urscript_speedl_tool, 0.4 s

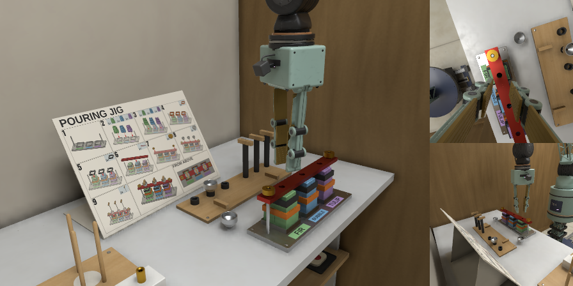R 151 282 709, 0 100 0, -36 0 93, 37. Camera 456, -1 32 95, 100 3 0

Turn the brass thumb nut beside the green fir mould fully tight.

speedl(in_tool([0.099, -0.040, 0.021, 0.02, 0.00, -1.36]), a=5)
rq_move(202)
